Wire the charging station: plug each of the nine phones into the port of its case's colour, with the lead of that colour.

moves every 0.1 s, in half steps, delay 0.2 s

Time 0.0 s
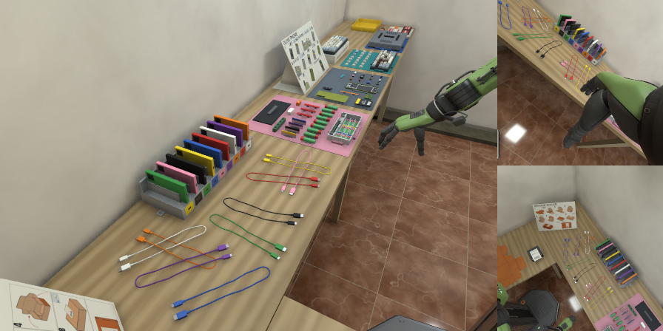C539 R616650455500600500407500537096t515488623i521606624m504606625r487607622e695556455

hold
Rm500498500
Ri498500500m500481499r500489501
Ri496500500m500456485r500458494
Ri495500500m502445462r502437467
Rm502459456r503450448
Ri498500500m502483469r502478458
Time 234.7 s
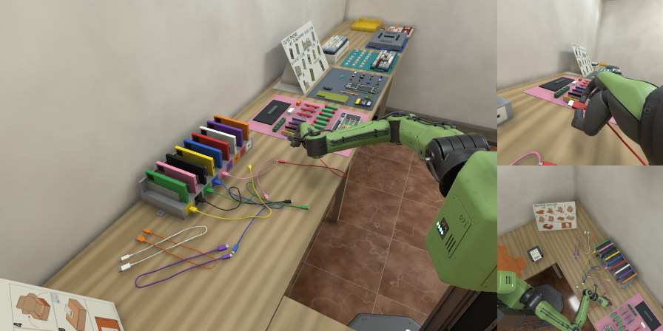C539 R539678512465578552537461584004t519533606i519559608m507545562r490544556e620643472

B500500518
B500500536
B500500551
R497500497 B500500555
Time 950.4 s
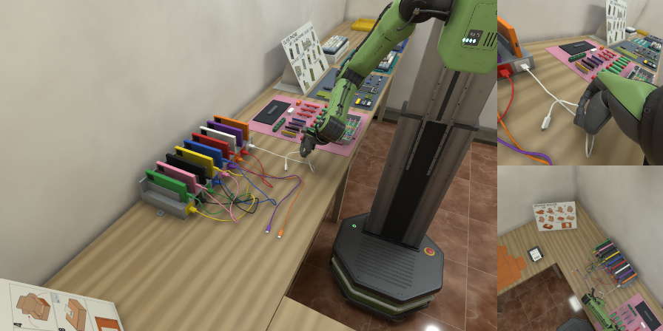C539 R545686495468595501509502600000t518538606i519550607m507545563r490543555e591624531

hold
R502506500
R500500500500500500500
hold
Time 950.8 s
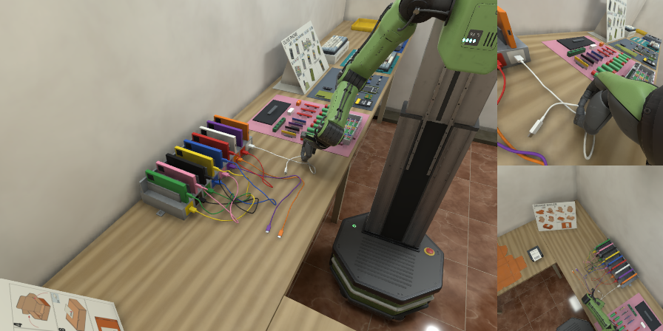C539 R546689495470595500509502600000t518538606i519550607m507545563r490543555e592625530

hold
hold
R503512503
R506524509500500498500
R507528511
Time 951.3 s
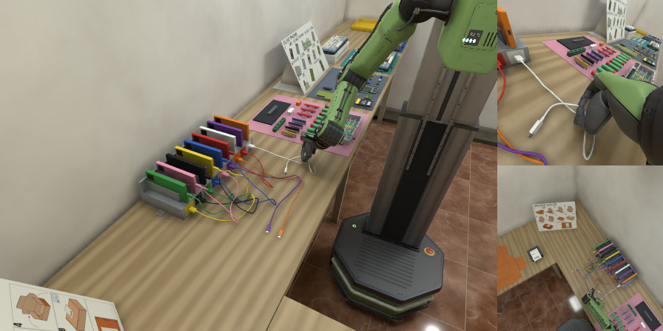C539 R546689495470595501509502600000t518538606i519550607m507545563r490543555e592625530

R506524509500500498500
R505516505
R502506501
hold
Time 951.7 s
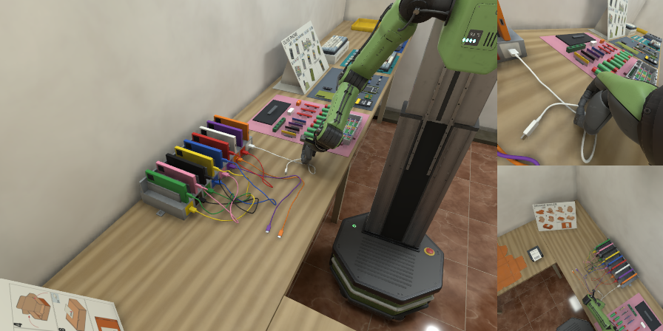C539 R547695497472596500509503600000t518538606i519550607m507545563r490543555e594625530

hold
hold
hold
hold
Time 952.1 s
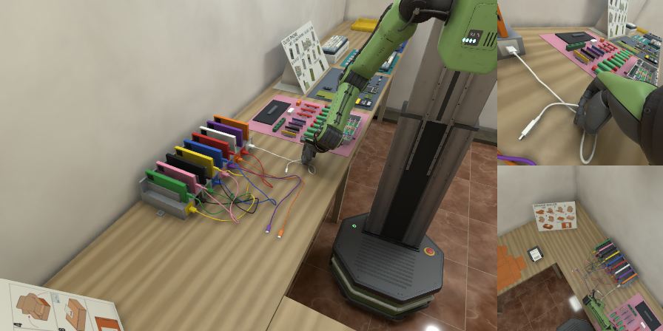C539 R547695497472596500509503600000t518538606i519550607m507545563r490543555e594625530

Rt501509495i502493495m500500501r500500501
Rt500501499i500503499m500498504r500499505
Rt500492501i499513500m500497507
Rt499489501i498516501m500499510r500497507
Rt499488501i498514500r500498507
Rt500495500i499506500r500499505
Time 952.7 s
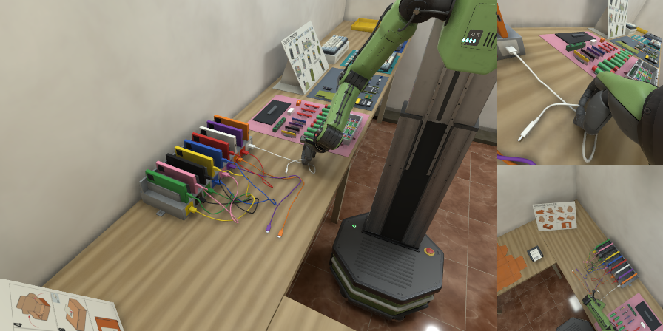C539 R547695497472596500509503600001t518535606i519558607m507542568r490542560e594625531

Ri500501500
hold
hold
hold
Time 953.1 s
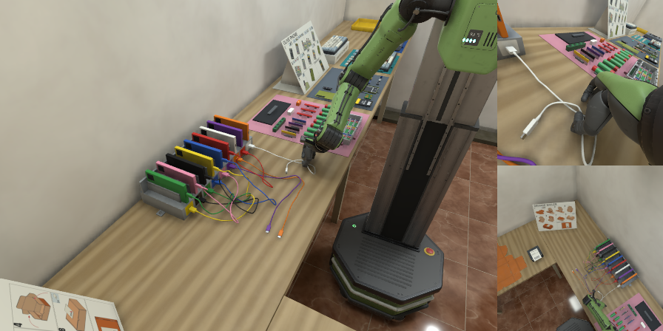C539 R547695497472596500509503600013t518527606i517567607m507543574r490540566e594625531

hold
hold
hold
R500498500
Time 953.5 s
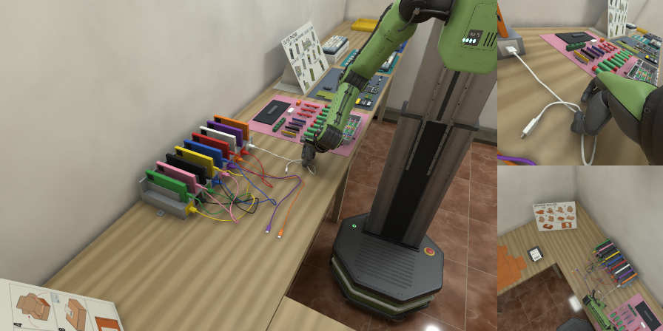C539 R547695497472596500509503600013t518527606i518567608m507543574r490540566e594625531

R500490500
R498480499500500502500
R495470497501500504500
R491462496501500506500
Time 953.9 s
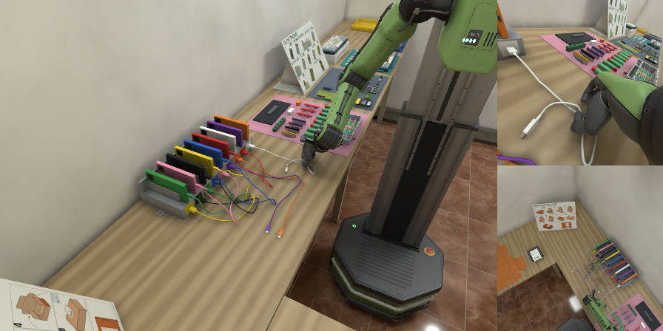C539 R547694497471596500509502600013t518527606i518567608m507543574r490540566e593625531

R493470496
R495484497500500502500
hold
hold
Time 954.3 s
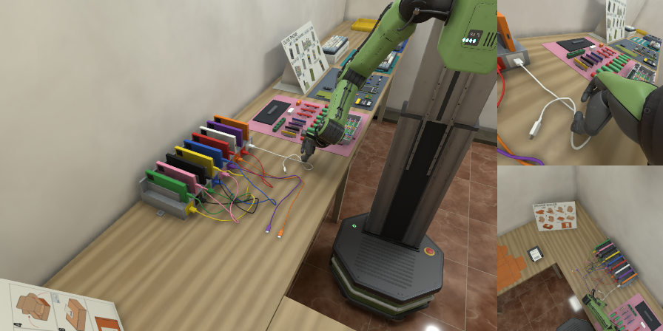C539 R545687496468595501509502600013t518527606i518567608m507543574r490540566e591624532

hold
hold
hold
hold
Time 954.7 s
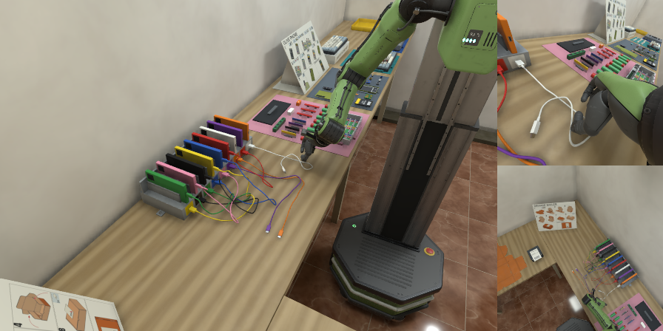C539 R545687496468595501509502600013t518527606i518567608m507543574r490540566e591624532

hold
hold
hold
hold
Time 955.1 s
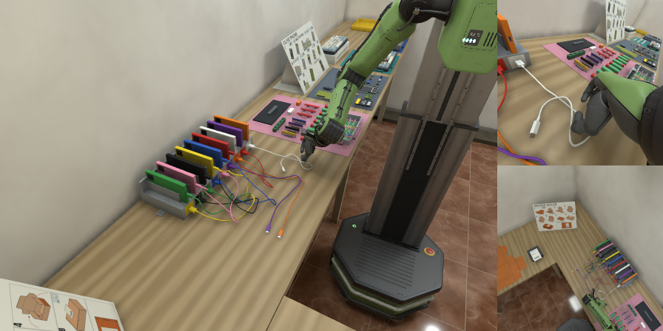C539 R545687496468595501509502600013t518527606i518567608m507543574r490540566e591624532

R500498500
R500488500e500488500
R500470500e500470500
R500456500e500456500
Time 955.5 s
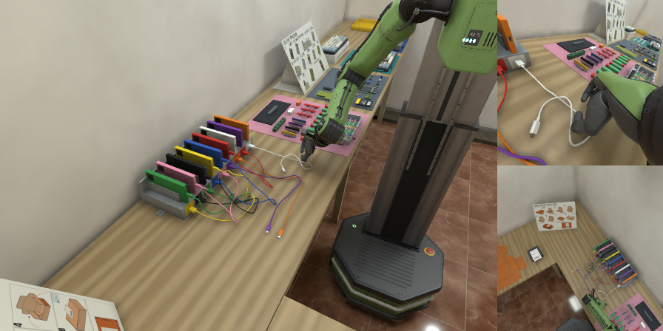C539 R545687496468595501509502600013t518527606i518567608m507543574r490540566e591623532

R500452502e500452500
R500460502e500458500
R500474500e500472500
hold
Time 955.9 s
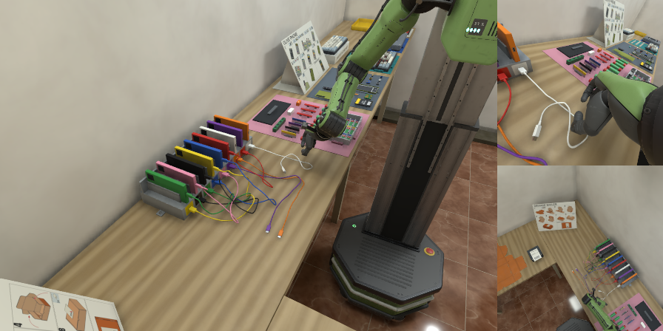C539 R545678496468595501509502600013t518527606i518567608m507543574r490540566e591614532

hold
hold
hold
hold
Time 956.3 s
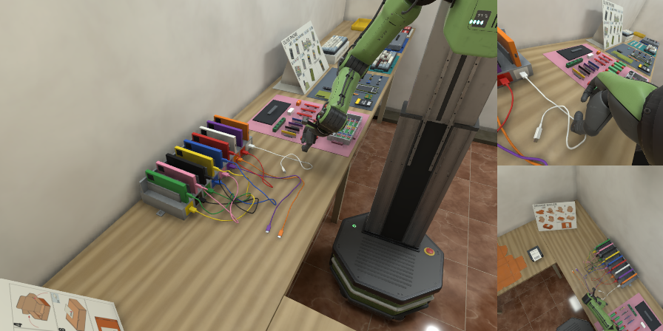C539 R545676496468595501509502600013t518527606i518567608m507543574r490540566e591613532

B508500498
B523500495
B539500491
B550499488
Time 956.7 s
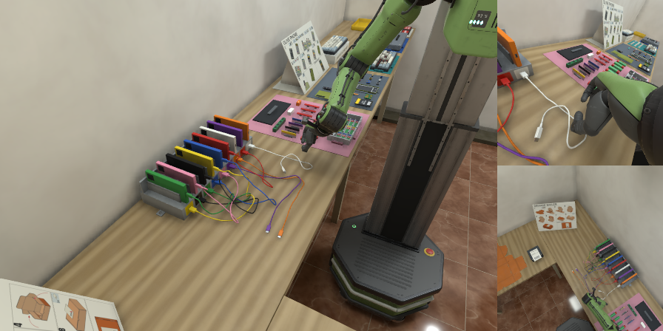C539 R544676495468595501509503600013t518527606i518567608m507543574r490540566e590613529

B554499487
B550499489
B537500492
R504498507 B520500495
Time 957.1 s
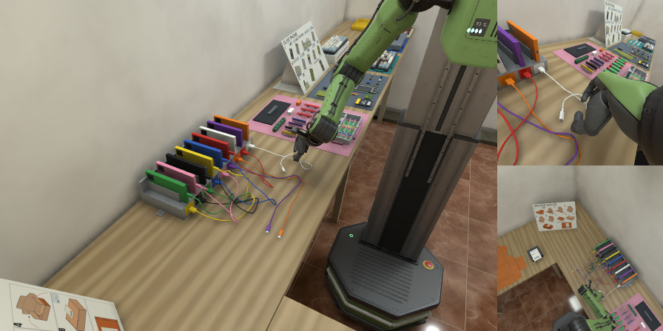C539 R532676477468595503513502599013t518527606i518567608m507543574r490540566e581613513

B506500492
B499500479
R504498505 B499500464
R501500502500500500500 B500500457
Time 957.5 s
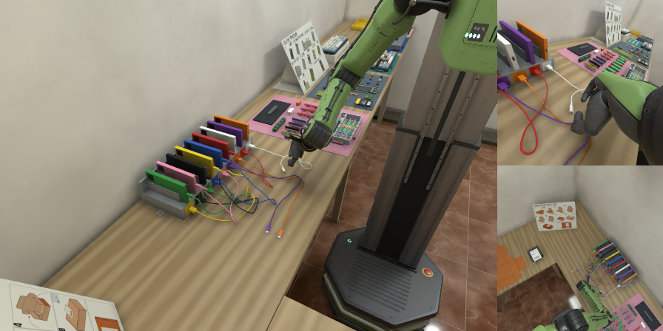C539 R532676481468595504517502598013t518527606i518567608m507543574r490540566e580613511

B500500465
B500500482
hold
hold
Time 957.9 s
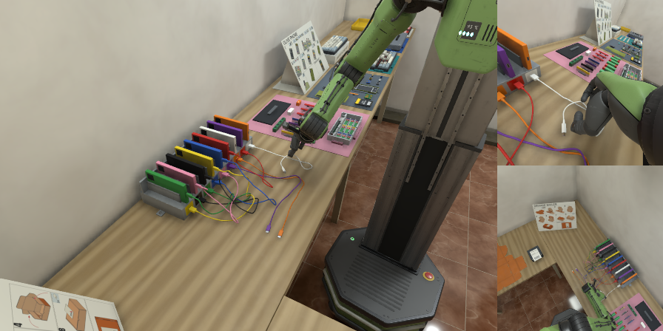C539 R533676490469595506525502597013t518527606i518567608m507543574r490540566e584613518

hold
R499500498
hold
hold
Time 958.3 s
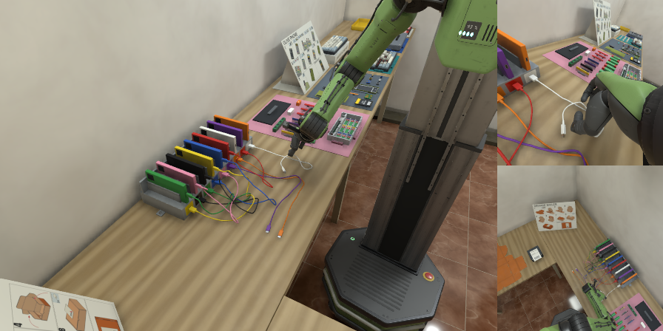C539 R533676490469595506525502597013t518527606i518567608m507543574r490540566e584613517

hold
hold
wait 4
R498502501497490499500
R497504503495478498500
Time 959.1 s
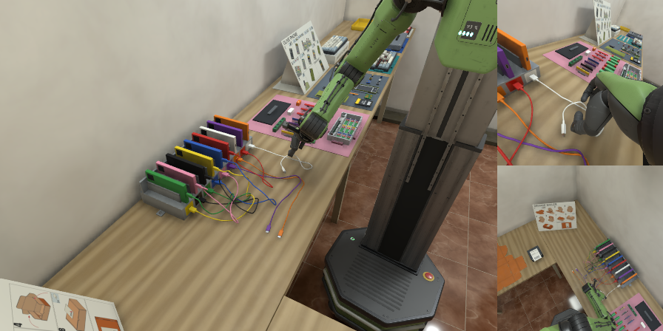C539 R533676490469595506525502597013t518527606i518567608m507543574r490540566e584613517

R496506506491466495500
R496506506491458493500
R493508505492452492500
R493510505494448492500
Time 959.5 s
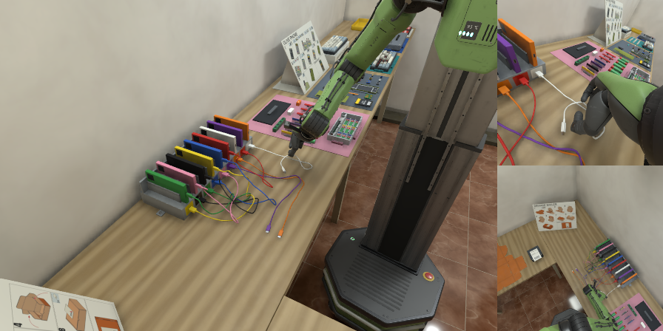C539 R532677490472596495504506600013t518527606i518567608m507543574r490540566e585609524

R493510505495448493500
R493508505493446494500
R493508505492446497500
R496508506492446497500
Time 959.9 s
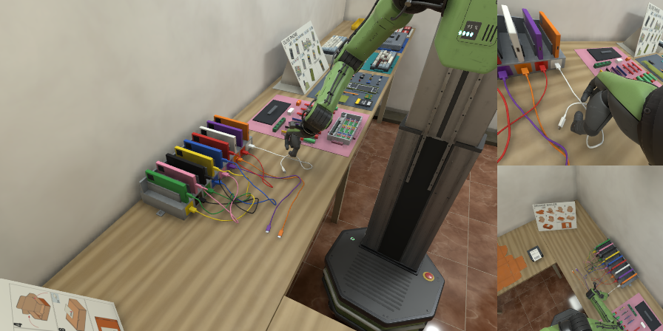C539 R531679491480597484472510596013t518527606i518567608m507543574r490540566e585602533

R495508504495446498500
R493508503495448498500
R493508503493448499500
R493508503493446499500
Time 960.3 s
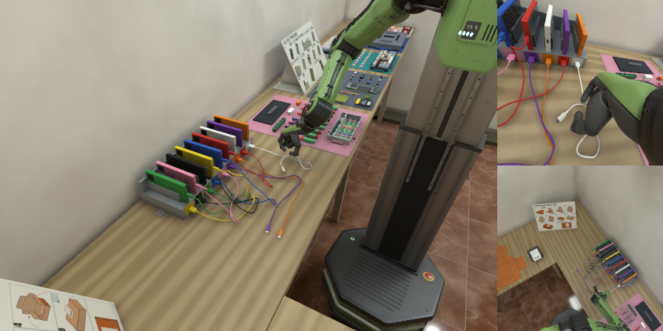C539 R530681491491596474438515577013t518527606i518567608m507543574r490540566e583594541

R493510503491446499500
R493510503491448499500
R492510501489448500500
R489512500486448503500
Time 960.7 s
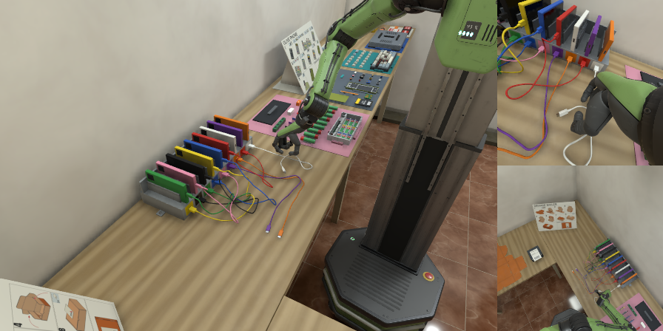C539 R529683492503594467414519547013t518527606i518567608m507543574r490540566e579586545

R489514500485448506500
R489516500486450508500
R489516500487456512500
R489514500488462513500
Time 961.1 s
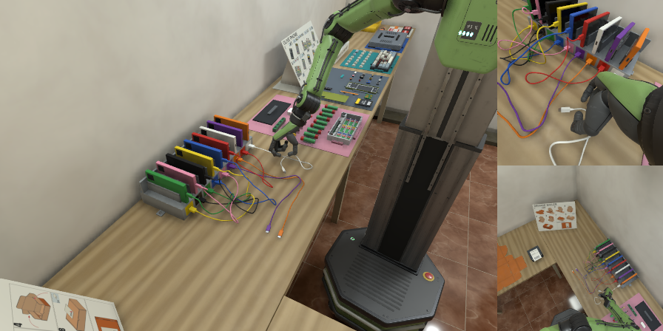C539 R528685492514592462402519511013t518527606i518567608m507543574r490540566e577583546

R491512499492470512500
R496510500496478510500
R497506499
R497502499499496503500
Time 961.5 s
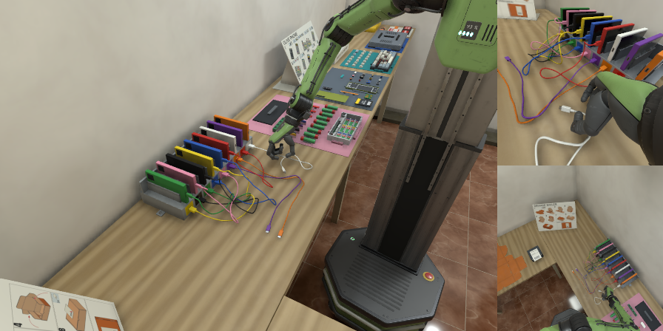C539 R526688492516590460402510485013t518527606i518567608m507543574r490540566e578586545

hold
hold
hold
R504508488495498504500
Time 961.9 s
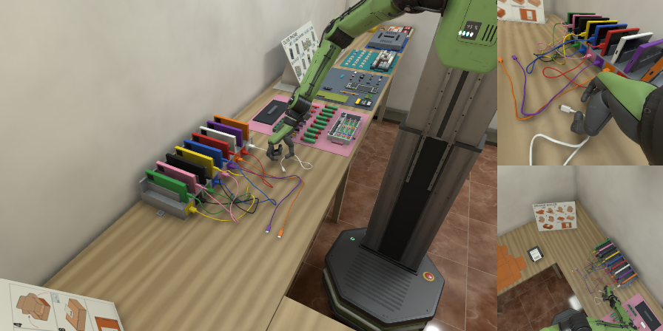C539 R526689492515590460402508481013t518527606i518567608m507543574r490540566e578587544

R507518475492494508500
R509524470490494508500
R508524473492496508500
R506522478496500506500
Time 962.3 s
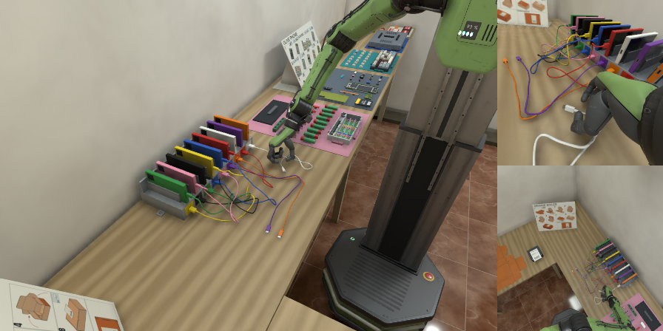C539 R527692488513589456402503478013t518527606i518567608m507543574r490540566e581592541

R504520483
R503516490501502502500
R503512497500502500500
R504508500
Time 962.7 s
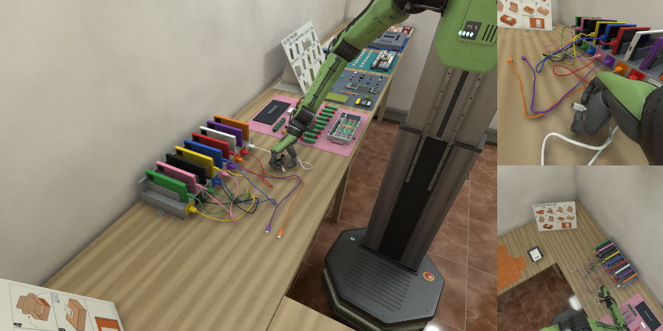C539 R527696485510589455402500479013t518527606i518567608m507543574r490540566e585598537

hold
R503502501
R505500502
R507500501500498500500
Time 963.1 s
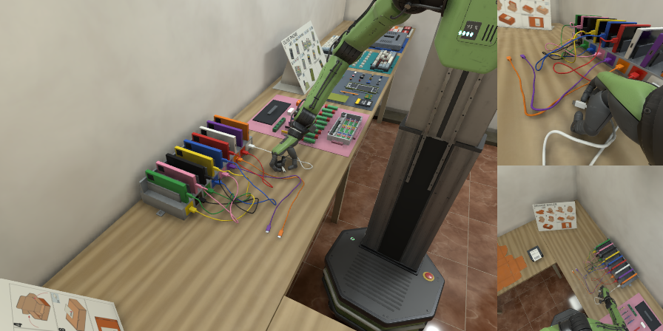C539 R528697485510589455402500479013t518527606i518567608m507543574r490540566e585599537

R507500501
hold
R503500501
hold
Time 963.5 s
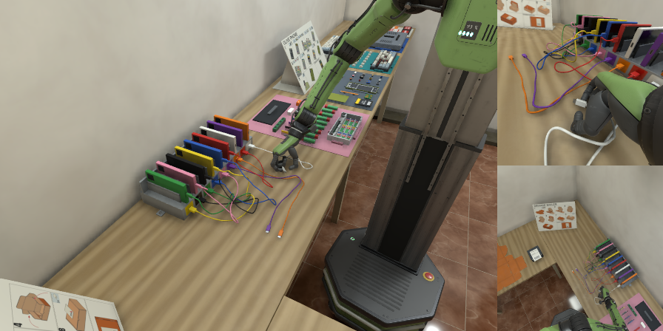C539 R529697485510589455402500478012t518527606i518567608m507543574r490540566e586598537

hold
Rt499500500
hold
hold
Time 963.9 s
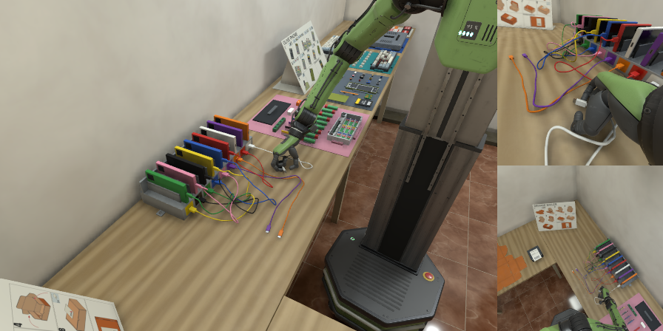C539 R529697485510589455402500478012t518527606i518567608m507543574r490540566e586598537

Rt500505500i500495500
R502500499
Ri500495500
R502500499i501495500
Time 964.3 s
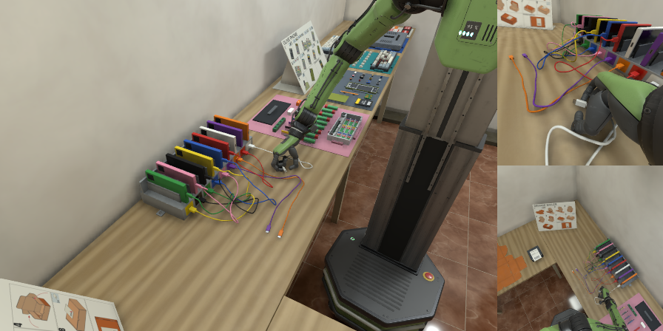C539 R530697485510589455402500478007t518531606i518563608m507543574r490540566e586598537

Rt500501500i501495500
Rt500502500i501495500
Rt500503500i500495500
Rt500503500i500495500
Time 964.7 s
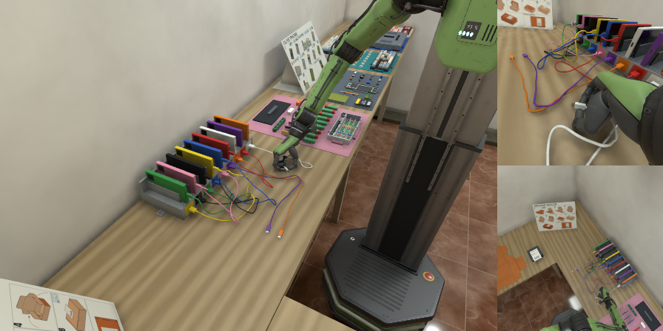C539 R530697485510589455402500478002t518533606i519558608m507543574r490540566e586598537

Rt500503500i501495500
Rt500501499i500498499
Rt501505496i501495496m500500498r500500498
Rt501509494i502492493m500500497r500500497
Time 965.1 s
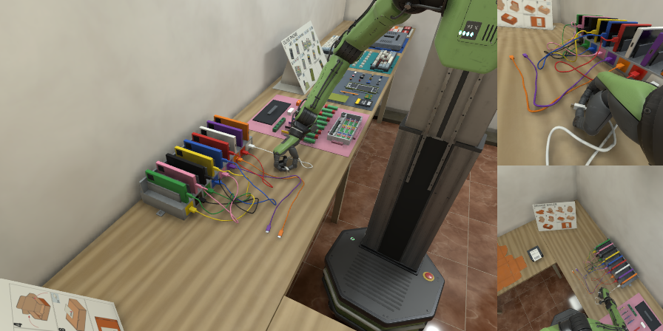C539 R530697485510588455402500478000t518535607i519554609m507543574r490540566e586598537

Rt501506496i501495496m500500497r500500497
Rt500503498i500498499m500500497r500500497
Rt500503499m500500497r500500497
Rm500500497r500500497
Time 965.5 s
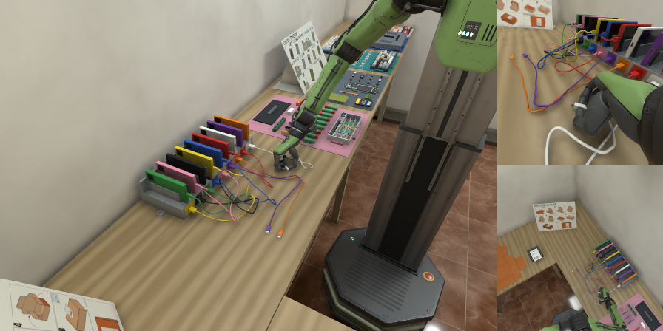C539 R530697485510589455402500478000t518535605i519554607m507543570r490540562e586598537

Rt500504499i500496499m500500497r500500497
hold
Rt500506498i501495498m500500497r500501498
R500498500t500507497i501494497m500500497r500501498
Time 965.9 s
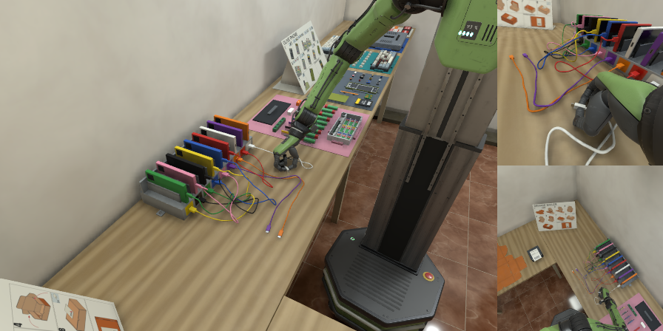C539 R530697485510589455402500478000t518535606i519554607m507543567r490540559e586598537

R500494500500498500500
R500492500t501508496i501493497m500501498r500501499
R500490500500498500500
R500486500500498500500
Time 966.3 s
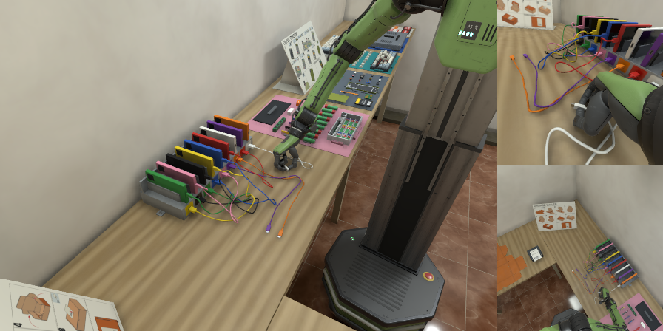C539 R530696485511589455403500477000t518535606i519554608m507544563r490541557e586597538

R500478500499496498500m500501500r500501499
R496458500506498493500
R490442502513502490500
R488446498519512488500i502493496
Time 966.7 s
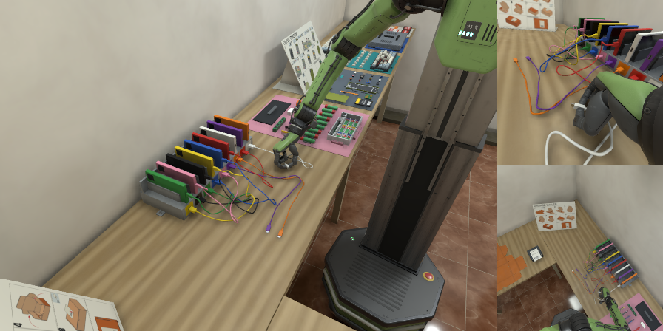C539 R529691485513589456403503476000t518535606i519553608m507545563r490543556e583593541

R490462497519524488500t501510495i502491495
R490472497518530491500t501512494i502490494
R489478500515532494500t501513493i500489493
R490482502514534497500t502515492i501487492
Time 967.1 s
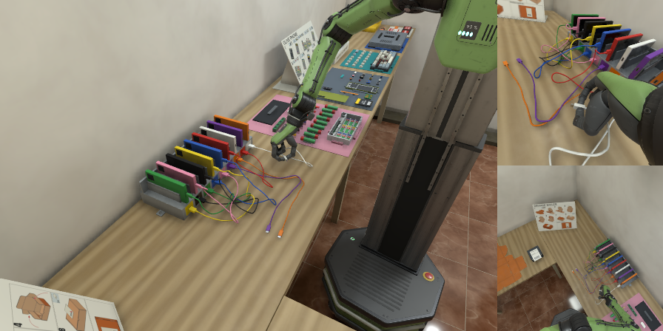C539 R527682485515593467401513493000t518536606i519553608m507545563r490543556e575583546

R488484503510536498500t502514492i503488492
R486486503508536499500t501509495i501492495m500500499r500501500
R486488503507536501500t500507496i501494496
R488490503505536502500
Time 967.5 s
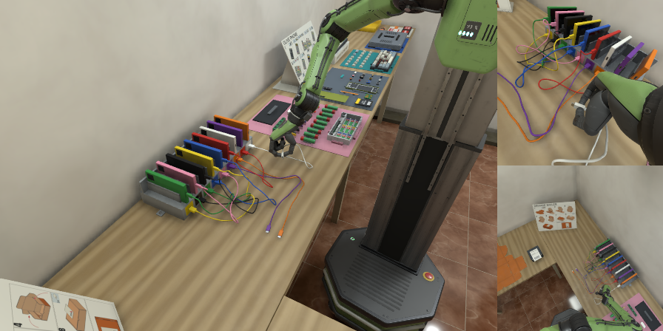C539 R524679486508595470403514520000t518536607i519553608m507545562r490543556e573582545

R487492501503536503500
R487492501503536503500
R487492501503538503500
R486494503502538504500
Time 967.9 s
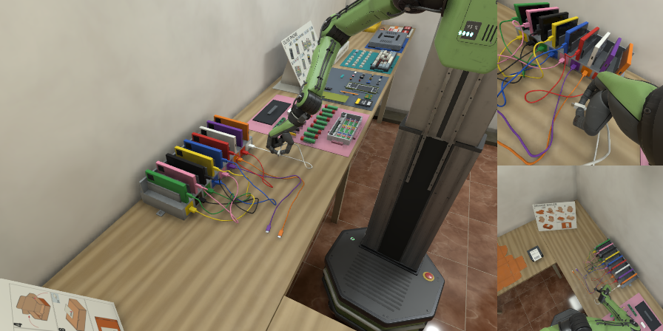C539 R521677487500596472410512542000t518536606i519554608m507545562r490544556e574586543

R484494504502536504500
R484494504502536504500
R484494502502536504500
R484496504502538504500
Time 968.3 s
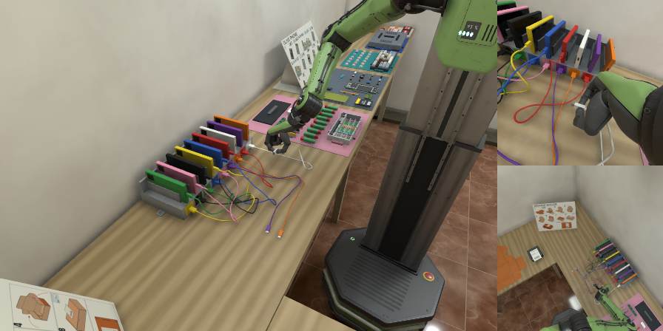C539 R518676488490596474424509564000t518536606i519554608m507545562r490544556e575591539

R484496504502538506500
R484494502502536506500
R486496502500536506500
R486498502500536506500
